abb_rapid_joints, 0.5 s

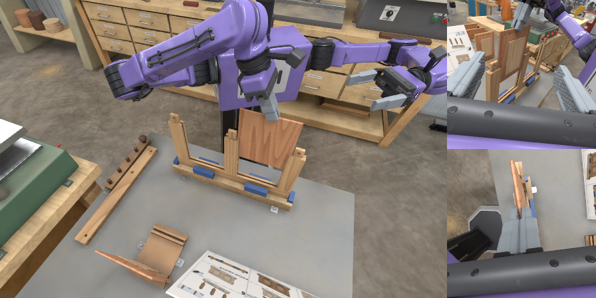R joints 119 47 104 105 79 112 -26, 441 -104 391, 24 35 -91, 83 -56 0, 4. L joints 103 79 95 115 157 65 -87, 427 146 404, 0 -100 -7, -100 0 0, 94. Torso joints 690. Base. Camera 807 -303 752, -62 13 -78, 22 98 -1
T_ROB_R: MoveAbsJ [118.8,47.1,103.7,105.2,79.2,112.1,-25.8], vmax, fine, tool0;
T_ROB_R: g_MoveTo 4.4;
T_ROB_L: MoveAbsJ [102.8,78.9,95.1,114.7,156.7,64.9,-86.5], vmax, fine, tool0;
T_ROB_L: g_MoveTo 93.5;
Set_torso [690.4];
Set_base [0.0,0.0,0.0];

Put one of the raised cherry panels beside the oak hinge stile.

T_ROB_R: MoveAbsJ [108.3,53.9,101.1,118.6,76.7,99.3,-17.8], vmax, fine, tool0;
T_ROB_R: g_MoveTo 0.0;
T_ROB_L: MoveAbsJ [102.8,78.9,95.1,114.7,156.8,64.9,-86.6], vmax, fine, tool0;
T_ROB_L: g_MoveTo 94.0;
Set_base [0.1,0.0,0.0];
